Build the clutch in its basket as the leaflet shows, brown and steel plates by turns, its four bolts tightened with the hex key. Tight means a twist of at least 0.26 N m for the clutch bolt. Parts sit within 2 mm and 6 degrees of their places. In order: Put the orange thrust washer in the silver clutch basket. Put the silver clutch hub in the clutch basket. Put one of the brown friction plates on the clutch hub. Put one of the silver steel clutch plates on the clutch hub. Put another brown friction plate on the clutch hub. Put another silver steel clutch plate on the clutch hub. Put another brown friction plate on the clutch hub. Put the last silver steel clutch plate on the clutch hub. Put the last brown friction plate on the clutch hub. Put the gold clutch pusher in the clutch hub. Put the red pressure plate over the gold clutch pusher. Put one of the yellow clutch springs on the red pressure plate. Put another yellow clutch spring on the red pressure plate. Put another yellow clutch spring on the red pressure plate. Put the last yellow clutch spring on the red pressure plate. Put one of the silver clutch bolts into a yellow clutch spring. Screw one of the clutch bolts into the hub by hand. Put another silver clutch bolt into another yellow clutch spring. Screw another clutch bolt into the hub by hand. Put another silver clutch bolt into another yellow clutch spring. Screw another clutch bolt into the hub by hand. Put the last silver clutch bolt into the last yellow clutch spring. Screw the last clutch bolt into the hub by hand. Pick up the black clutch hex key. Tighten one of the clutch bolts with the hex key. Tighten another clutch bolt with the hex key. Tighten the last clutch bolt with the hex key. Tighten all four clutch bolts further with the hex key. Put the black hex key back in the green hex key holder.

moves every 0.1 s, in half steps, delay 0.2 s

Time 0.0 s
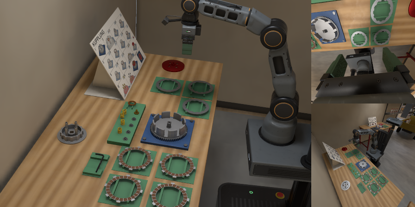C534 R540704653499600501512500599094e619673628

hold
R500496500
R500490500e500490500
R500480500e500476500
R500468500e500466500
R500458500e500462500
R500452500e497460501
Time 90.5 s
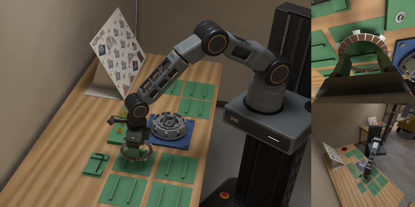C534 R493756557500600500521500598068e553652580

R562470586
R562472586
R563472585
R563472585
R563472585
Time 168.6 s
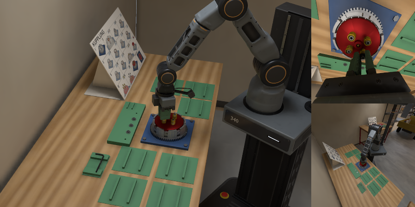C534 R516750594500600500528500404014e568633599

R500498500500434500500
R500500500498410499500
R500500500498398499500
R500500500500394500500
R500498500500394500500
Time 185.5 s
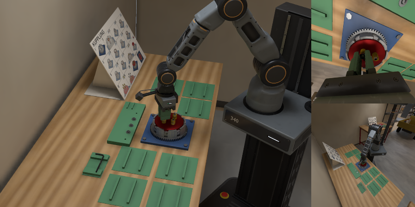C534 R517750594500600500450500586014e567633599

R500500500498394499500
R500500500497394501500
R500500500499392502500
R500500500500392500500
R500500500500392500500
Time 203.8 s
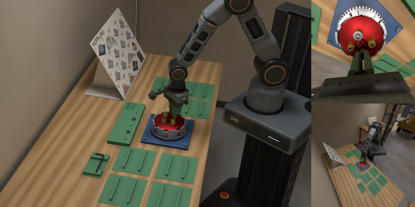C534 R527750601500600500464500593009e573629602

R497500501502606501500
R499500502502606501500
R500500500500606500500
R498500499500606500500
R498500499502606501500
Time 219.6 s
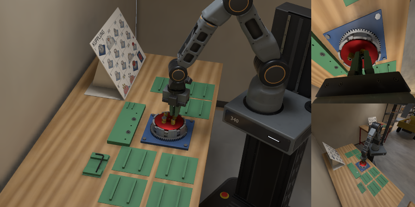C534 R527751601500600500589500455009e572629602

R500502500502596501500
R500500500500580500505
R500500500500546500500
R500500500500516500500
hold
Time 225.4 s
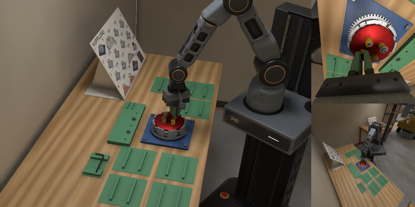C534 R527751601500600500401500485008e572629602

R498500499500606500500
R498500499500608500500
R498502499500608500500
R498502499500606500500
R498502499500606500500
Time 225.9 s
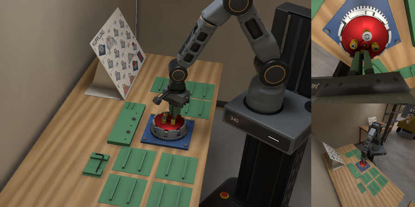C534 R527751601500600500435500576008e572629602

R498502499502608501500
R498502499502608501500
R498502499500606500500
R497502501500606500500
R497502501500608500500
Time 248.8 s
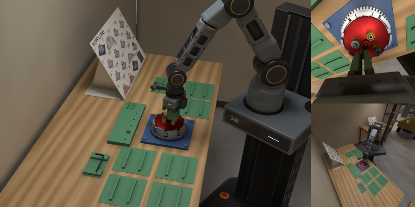C534 R525750592500600500557500582009e572630598

R499502502500606500500
R500502500502608501500
R500502500502608501500
R500502500502606501500
R500502500500606500500
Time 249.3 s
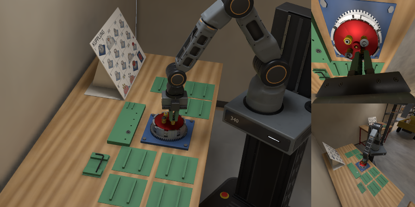C534 R525750592500600500599500484009e572630598

R500502500500606500500
R500502500502596501500
R500502500502580501504
R500500500500548500500
hold
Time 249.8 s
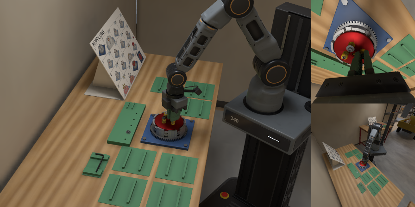C534 R525750592500600500551500414009e572630598

hold
hold
hold
hold
hold
R500500500500494500500
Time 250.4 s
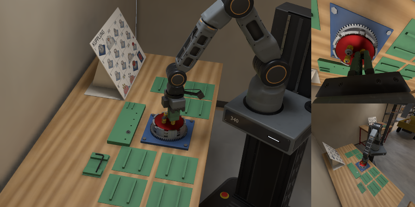C534 R525750592500600500532500405012e572630598

R500500500500466500500
R500500500500434500500
R500500500500412500500
R499500502498398499500
R499498502498394499500
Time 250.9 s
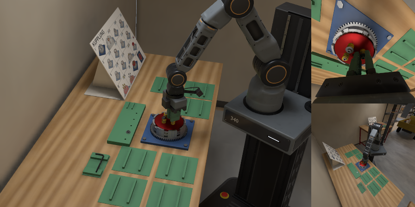C534 R525750592500600500562500421013e572630598

R500498500500394500500
R500500500500392500500
R500502500498392499500
R500500500498394499500
R500500500500394500500
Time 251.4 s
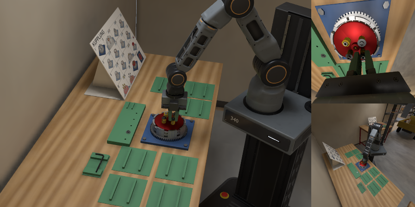C534 R525750592500600500599500511013e572630598

R500500500500392500500
R498500499498392499500
R498500499498394499500
R500500500498394499500
R500500500500392500500
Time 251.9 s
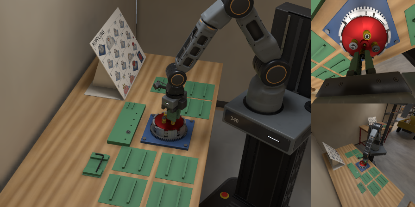C534 R525750592500600500544500590013e572630598

R500500500500392500500
R501500498498394499500
R501500498498394499500
R500500500500392500500
R500500500500392500500
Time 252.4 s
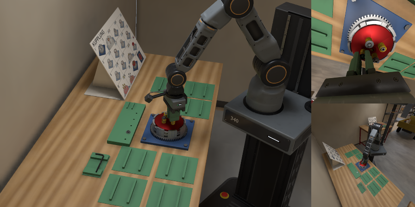C534 R525750592500600500455500589013e572630598

R500498500498394499500
R500498500498394499500
R500500500497392501500
R500500500499392502500
R502500501500394500500
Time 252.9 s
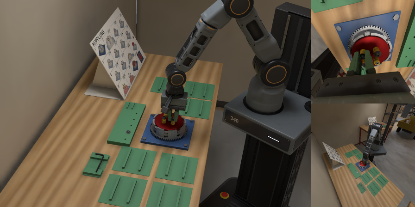C534 R525750592500600500400500509013e572630598

R502500501500394500500
R500500500498392499500
R500500500498394499500
R500502500500404500500
R500502500500420500500
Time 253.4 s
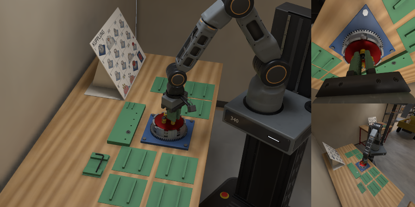C534 R525750592500600500449500414013e572630598

R500500500500454500500
R499500502500484500500
hold
R500500500500500500495
hold
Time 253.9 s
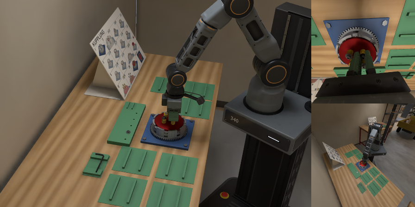C534 R525751592500600500494500400013e572630598

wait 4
R500500500500500500497
hold
hold
R500500500500534500500
R500500500500570500500
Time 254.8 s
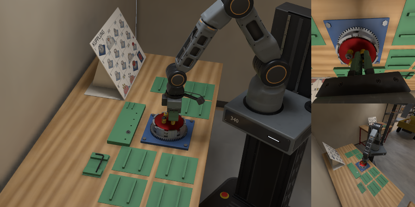C534 R525751592500600500494500400009e572630598

R500500500500592500500
R500500500500602500500
R500500500502606501500
R500500500502608501500
R500500500500608500500
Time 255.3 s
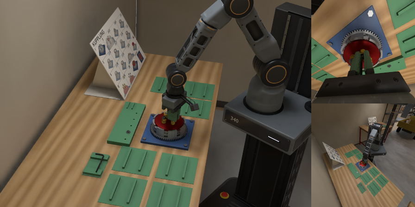C534 R525751592500600500428500430009e572630598

R500500500500608500500
R498500499503606499500
R498500499503606499500
R500500500500608500500
R500500500500608500500
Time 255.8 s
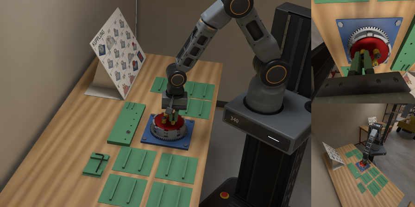C534 R525751592500600500401500514009e572630598

R498500499502606501500
R498500499502606501500
R500500500500608500500
R499500502500608500500
R500500500502608501500
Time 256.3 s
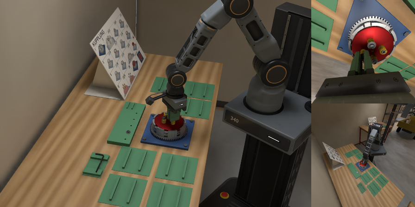C534 R525751592500600500470500595009e572630598

R500500500502606501500
R500500500500606500500
R499500502500608500500
R500500500502608501500
R500500500502608501500
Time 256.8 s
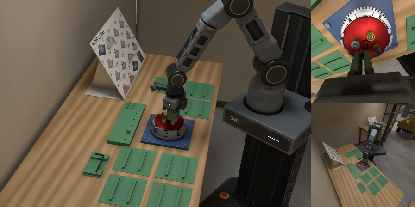C534 R525751592500600500565500576009e572630598

R500500500500608500500
R500500500500606500500
R500500500502606501500
R500502500502608501500
R500500500500608500500
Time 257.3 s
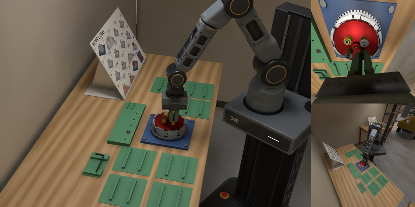C534 R525751592500600500599500484009e572630598

R500500500500606500500
R500500500502596501500
R500500500502580501505
R500500500500546500500
R500500500500516500500
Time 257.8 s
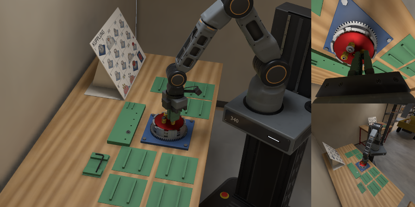C534 R525751592500600500551500414009e572630598

hold
hold
hold
R500500500500494500500
R500500500500466500500
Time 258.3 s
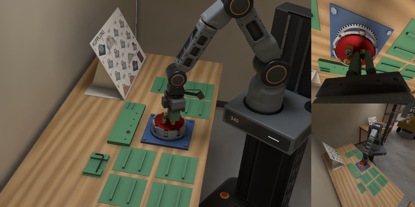C534 R525751592500600500531500405014e572630598

R500498500500434500500
R500498500498410499500
R500500500498398499500
R499500502500394500500
R499500502500394500500
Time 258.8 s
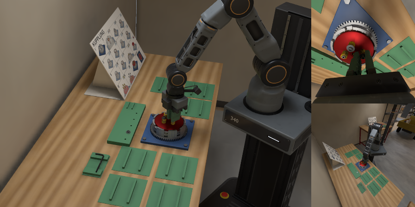C534 R525751592500600500576500435014e572630598

R500500500498394499500
R500500500498392499500
R498500499500392500500
R498500499500392500500
R500500500498394499500
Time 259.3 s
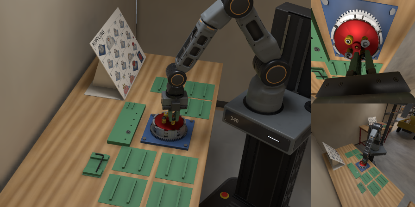C534 R525751592500600500598500520014e572630598

R500500500498394499500
R500500500498392499500
R501500498500392500500
R500500500500394500500
R500500500498394499500
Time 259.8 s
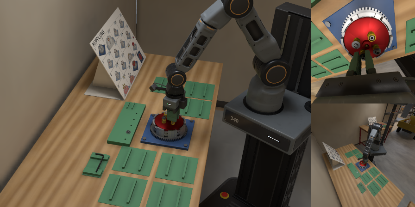C534 R525751592500600500525500597014e572630598

R500500500498392499500
R500500500500392500500
R500500500500394500500
R501500498498394499500
R500500500498392499500
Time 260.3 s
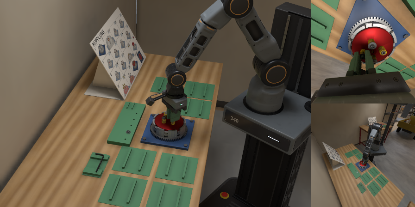C534 R525751592500600500431500572014e572630598

R500500500497392501500
R500500500499394502500
R500500500500394500500
R500500500500392500500
R500500500498392499500
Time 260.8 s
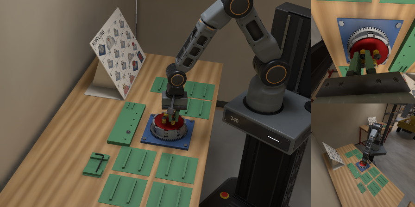C534 R525751592500600500402500479014e572630598

R502498501498394499500
R502500501500396500500
R500500500500404500500
R500502500498420499500
R500502500498452499500
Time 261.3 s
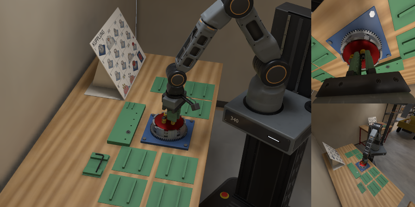C534 R526751592500600500465500406014e572630598

hold
hold
R500500500500500500494
hold
hold
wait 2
